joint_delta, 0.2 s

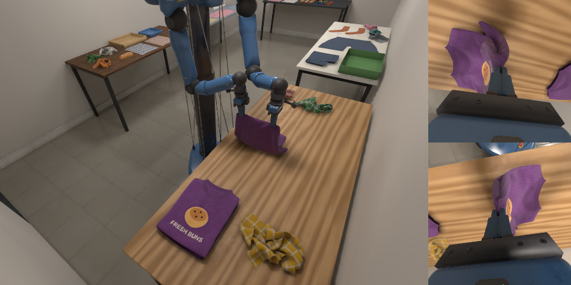R joints -33 3 114 2 -112 5, 391 -4 1034, 5 8 -100, -49 87 5, 5. L joints -14 22 88 2 -107 -137, 560 90 1034, 5 -4 -100, 48 -88 6, 4. Torso joints 841. Base. Camera 1245 -641 1798, -65 34 -68, 49 87 -4

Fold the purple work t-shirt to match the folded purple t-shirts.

R517507456484509476495 L483524426494533515496 B500500500
